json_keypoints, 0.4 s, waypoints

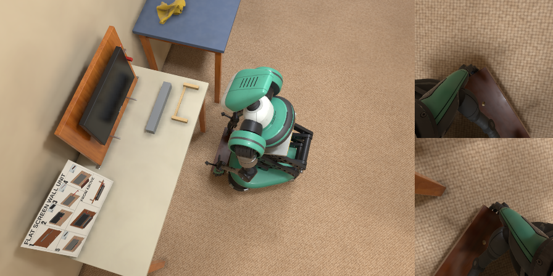R 320 -142 124, 10 71 -69, 6 -70 -71, 96, tips 15 -36 107, 21 129 107, 4 131 108, -13 131 104, -31 125 83. L 317 136 126, 14 -72 -68, -2 -69 73, 96, tips 15 36 106, 21 -130 107, 4 -131 108, -13 -130 104, -31 -125 83. Base. Camera 163 739 2302, 13 -34 -93, -95 -31 -2
{"right": {"points": [307.3, -228.0, 206.9, 316.2, -101.7, 165.2, 323.1, -182.8, 82.5], "thumb": [15.3, -36.4, 106.7], "index": [20.8, 129.4, 106.7], "middle": [3.9, 130.7, 107.7], "ring": [-12.8, 130.5, 104.2], "little": [-30.9, 125.1, 83.1]}, "left": {"points": [299.7, 222.0, 207.7, 315.9, 95.7, 168.2, 317.9, 175.5, 84.1], "thumb": [15.3, 36.1, 105.8], "index": [20.9, -129.7, 107.3], "middle": [4.1, -130.8, 107.7], "ring": [-12.6, -130.5, 104.5], "little": [-30.9, -124.9, 83.3]}, "base": [0.0, 0.0, 0.000]}

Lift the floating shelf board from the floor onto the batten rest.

{"right": {"points": [322.5, -214.8, 219.0, 332.2, -87.3, 181.5, 339.0, -165.7, 96.3], "thumb": [15.7, -36.6, 106.8], "index": [20.8, 119.7, 112.3], "middle": [2.9, 108.7, 115.7], "ring": [-12.8, 129.6, 104.7], "little": [-31.5, 124.3, 84.1]}, "left": {"points": [313.9, 208.6, 219.5, 332.2, 81.3, 184.6, 333.1, 158.1, 97.7], "thumb": [14.5, 36.4, 106.1], "index": [21.2, -125.3, 110.0], "middle": [3.8, -108.1, 115.6], "ring": [-11.6, -122.6, 109.6], "little": [-30.9, -124.5, 83.8]}, "base": [-0.1, -0.7, 0.000]}
